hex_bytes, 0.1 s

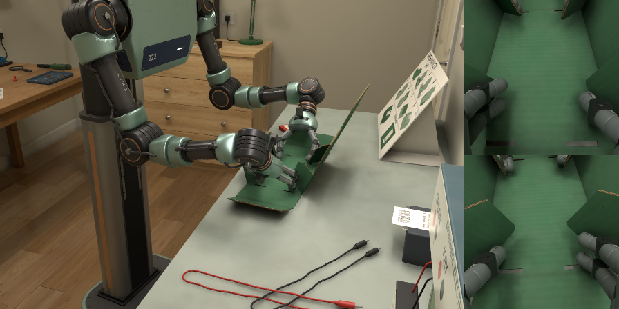R 119 574 1127, 32 68 66, 90 0 -44, 76, tips 0 -47 145, 12 46 146, -12 46 147. L 191 580 1288, -28 66 -70, -89 9 44, 77, tips 0 49 145, 12 -44 147, -12 -46 146. Base. Camera 601, 0 41 91, 100 0 0

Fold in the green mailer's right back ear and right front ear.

83B7FC84F7D88047786278008008008008008008008008008008008008008008006A4800800800800800800800800800800800800
